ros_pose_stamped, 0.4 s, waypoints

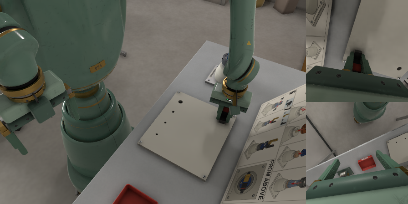R 348 -250 226, 0 0 -100, 0 100 0, 110. L 527 210 16, 0 0 -100, -94 -35 0, 20. Base. Camera 703 -303 635, -47 48 -74, 71 70 0
right_pose: {position: {x: 0.3478, y: -0.2501, z: 0.2255}, orientation: {x: 0.000, y: 1.000, z: 0.000, w: 0.000}}
right_gripper: {position: 0.1100}
left_pose: {position: {x: 0.5267, y: 0.2100, z: 0.0162}, orientation: {x: -0.822, y: 0.570, z: 0.001, w: 0.001}}
left_gripper: {position: 0.0195}
base: {forward: 0.0000, left: 0.0000, turn_left: 0.000}

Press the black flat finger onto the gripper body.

right_pose: {position: {x: 0.3477, y: -0.2492, z: 0.2257}, orientation: {x: 0.000, y: 1.000, z: 0.000, w: 0.000}}
left_pose: {position: {x: 0.5234, y: 0.2142, z: 0.0421}, orientation: {x: -0.763, y: 0.647, z: 0.001, w: 0.001}}
left_gripper: {position: 0.0000}
base: {forward: 0.0000, left: -0.0002, turn_left: -0.001}
